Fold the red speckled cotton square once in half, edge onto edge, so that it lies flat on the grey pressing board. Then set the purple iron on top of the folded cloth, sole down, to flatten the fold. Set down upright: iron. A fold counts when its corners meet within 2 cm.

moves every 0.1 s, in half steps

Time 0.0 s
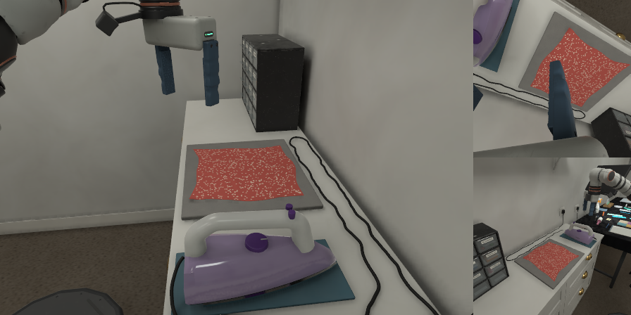C529 R468539381500600500422500562096e428508331

R499498503
R499500503500502500500
R505502507504508498500
R514504514508518499500
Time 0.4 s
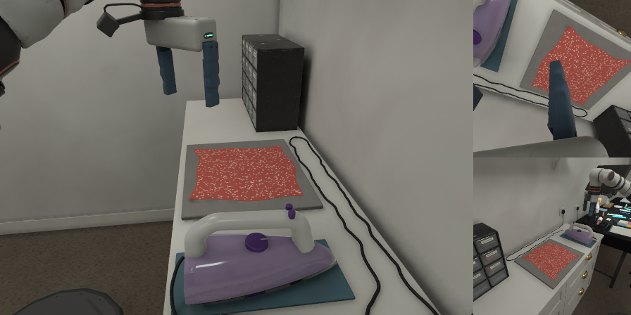C529 R469540382500600502424499566096e429509331

R526508520513532499500
R534512525517546499500
R544516532522556500500
R554520536527566502500
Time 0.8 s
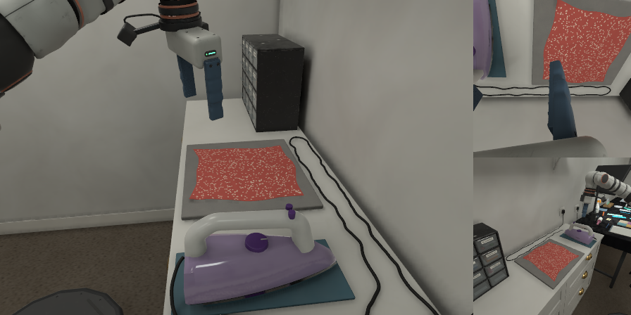C529 R478543388504599516454487588096e431512332

R561522537530578505500
R569526536534586509500
R574532532537592515500e523562514
R580538530538598519500e522564517
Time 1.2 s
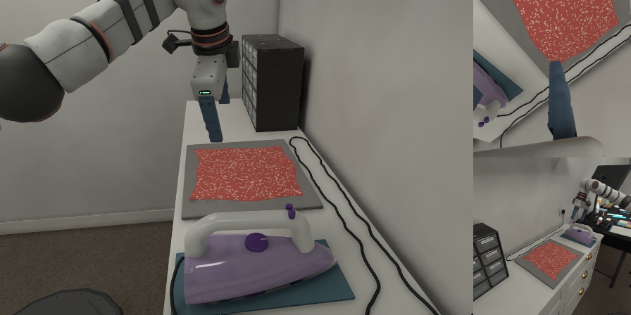C529 R493550395512592537520461590096e435522335

R580542525540600524500e518554518
R579548519542600528500e515552520
R578554511541600531500e512556519
R573560504540596533500e508554518
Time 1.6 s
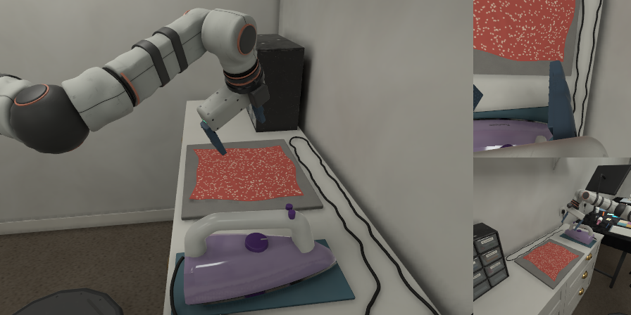C529 R511561398526583550582454534096e439534338

R567562500541592535500e505554517
R559564495540586533500
R548564491537578530500
R541562489533568527500
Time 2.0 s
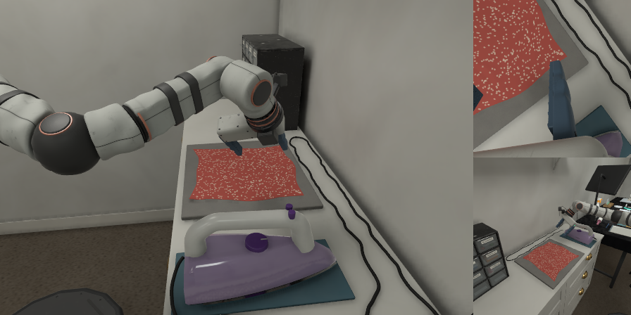C529 R524576396539576553591477466096e439544342

R532558489530558524500
R524550490524550520500
R515540489518540516500
R508530492514528512500
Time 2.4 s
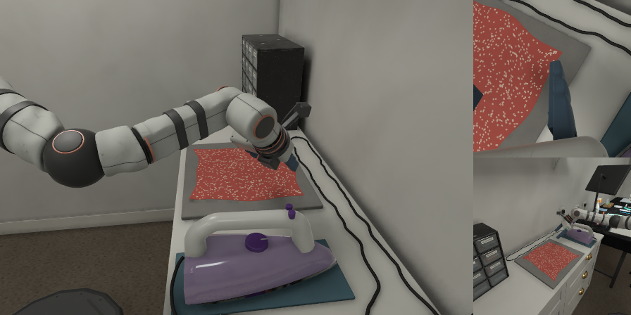C529 R529587394545573551575499434096e438552345

R503518497509518507500
R499506498
R497500499
hold
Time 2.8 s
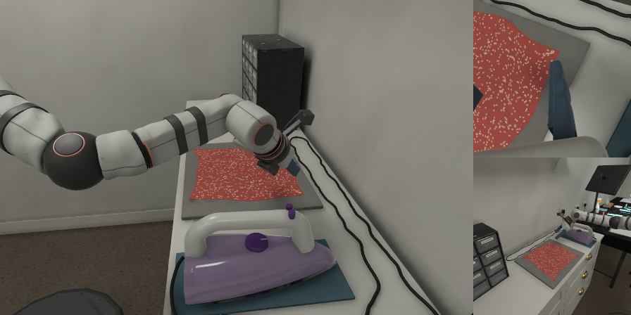C529 R530588394547572551572503430096e438553345

R498498501500500500500
hold
R496504502e500506500
R496518500e499520498
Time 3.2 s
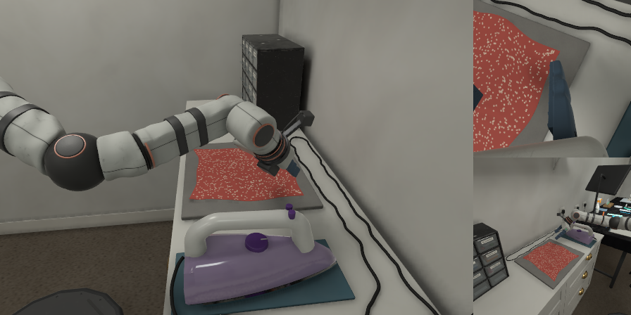C529 R530590394547572551572503430096e438554346

R497532499e500534500
R498540501e501542502
R498540501e501542502
R496530502e500536500
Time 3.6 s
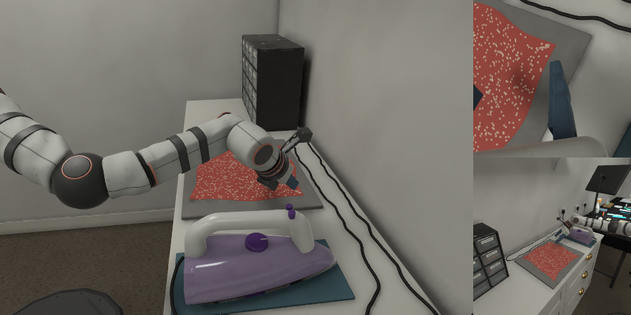C529 R530599394547572551572503430096e438562346

R496514502
hold
hold
hold
hold
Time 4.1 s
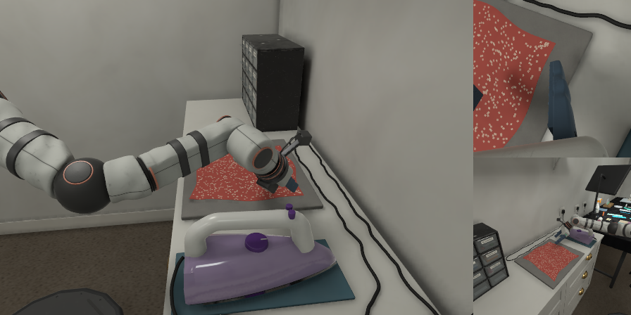C529 R530600394547572551572503430096e438564346

R508500508502502499460
R520502516501502497460
R533510527500504496460
R541516535502508495460
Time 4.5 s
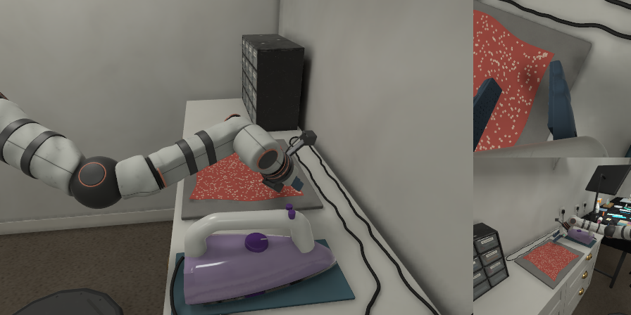C529 R534601397549571551570502429056e440568356

R531526533503508497472
R520530522
R508526510500502496500
R499522503
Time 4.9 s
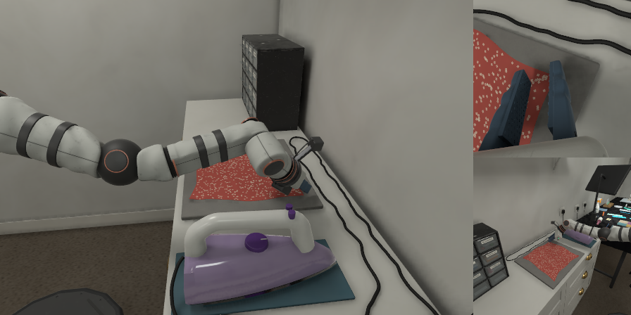C529 R540607402552569550568502427028e443568369

R497518497
R496512500
R493504505
R489506509498500501493
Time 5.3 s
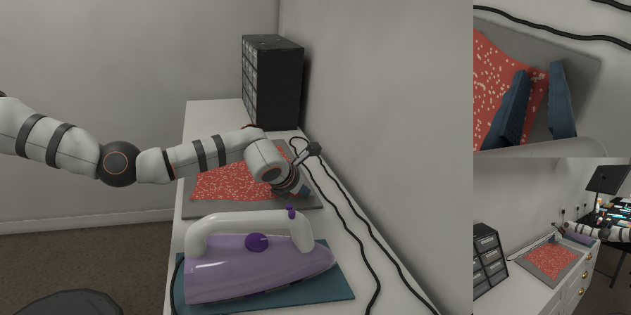C529 R540609402553569550568502426028e442569369

R486506512
R483506516499500503487
R485506515
R487506510500500500494
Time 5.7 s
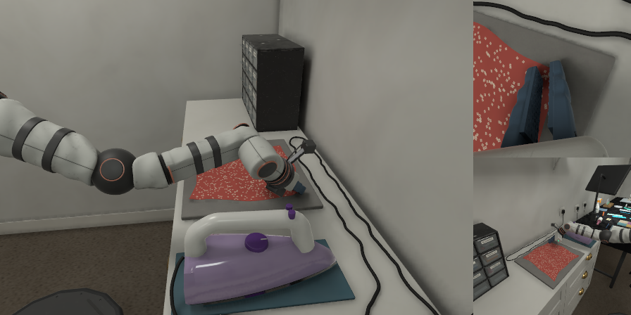C529 R537609405552569550568502426013e441572367

R486506512
R487506510498500501492
R489506509
hold
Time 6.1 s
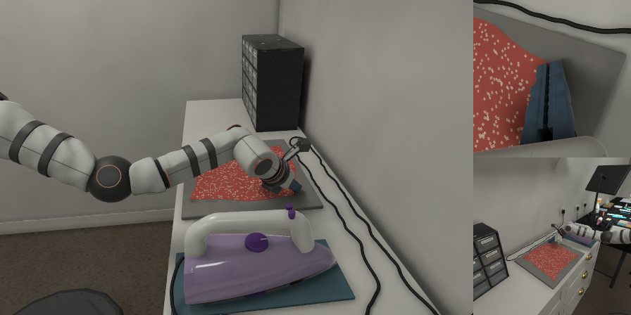C529 R535609407553569550568501426001e439574365

hold
R492494501
R490480502499498503500
R483458501499488498500
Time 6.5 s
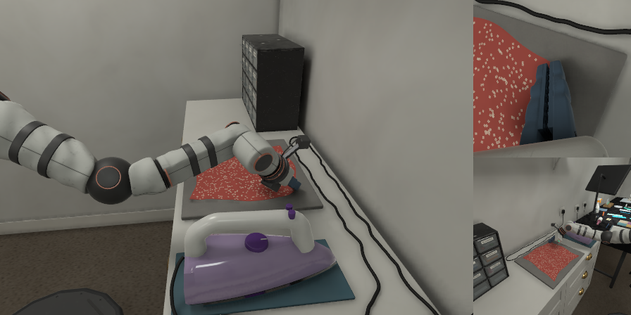C529 R534606407551569550569502428001e439574364

R470444500497476497500
R461444499497468497500
R458450498496464495500
R456458499496462495500
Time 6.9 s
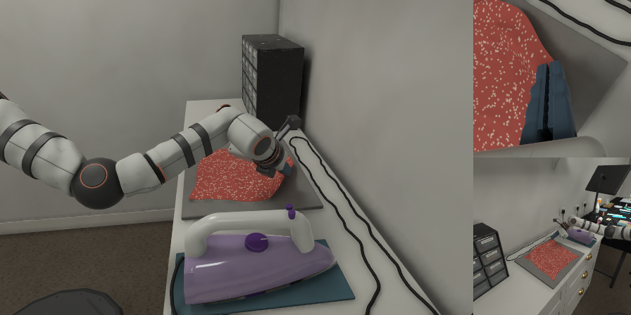C529 R526595407541570559584497446001e439569354

R456464499497462497500
R456470499497462497500
R454474498494462496500
R454480498494462496500
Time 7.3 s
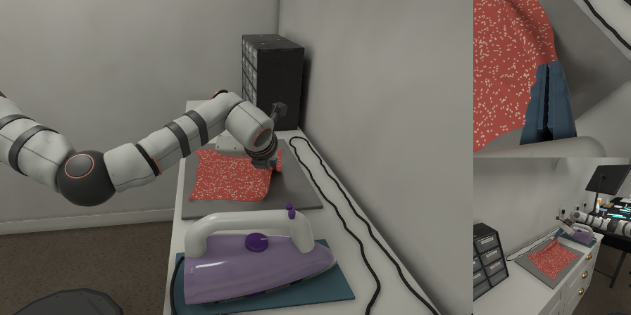C529 R517589407525571566596492472001e440562347

R454482498497462497500
R454484498497462497500
R454488498496462495500
R454490498496462495500
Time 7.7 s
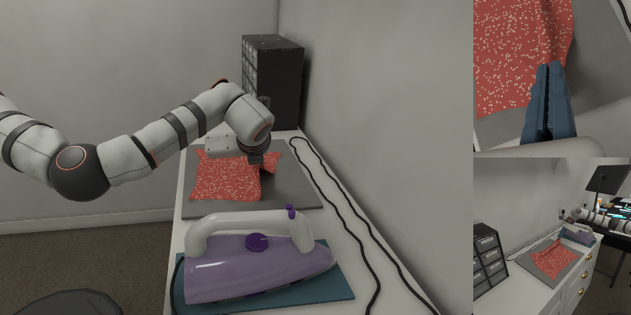C529 R508587406508572569599489500001e440557344

R454492498494462496500
R454496498494462496500
R452498499497462497500
R452500499495462498500
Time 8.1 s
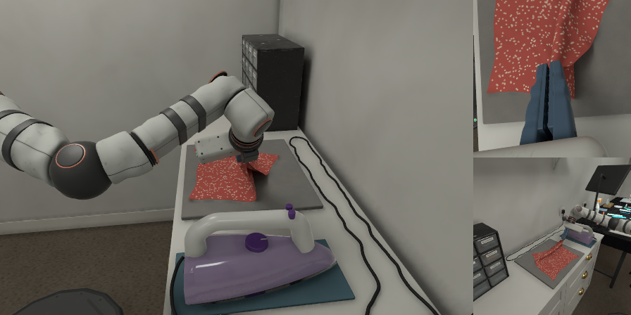C529 R499586406491575566595486528001e440556344

R453502496494462496500
R454506498496462495500
R453510496496464495500
R453512496494464496500
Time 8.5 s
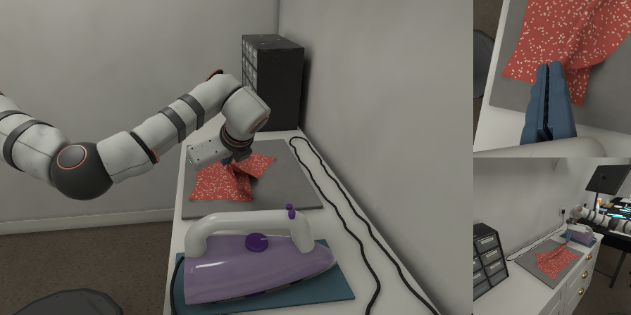C529 R489588405477578559583484554001e440557344

R453514496495464498500
R454520498497462497500
R453526496496462495500
R453532496494464496500
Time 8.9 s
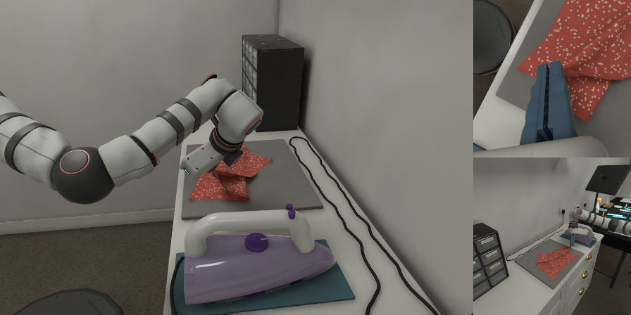C529 R479593404464580547563484576001e440559345

R455538495494466496500
R460548497496468495500
R466552497497472497500
R477544497497482499500
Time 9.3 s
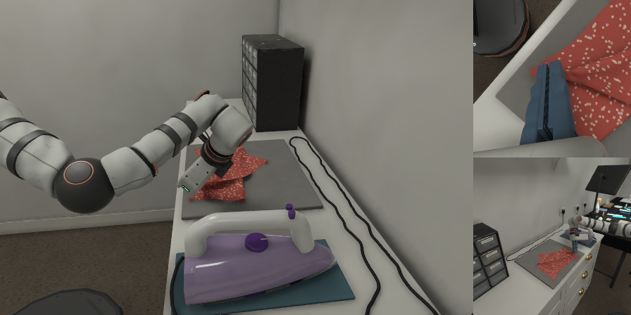C529 R471604404456582536544485588001e438564346

R487530499
R494514500
hold
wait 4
R496498502
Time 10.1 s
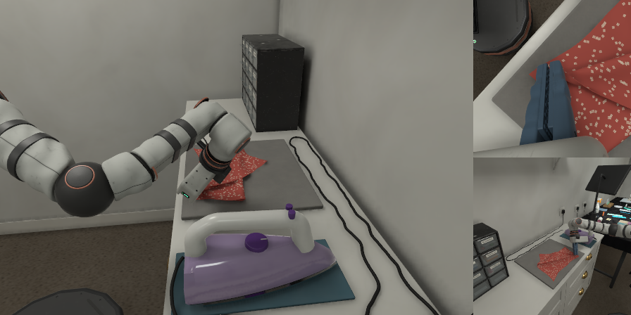C529 R470607404456583535543485589001e437566346

hold
hold
hold
R495502498
R493506494500500500511
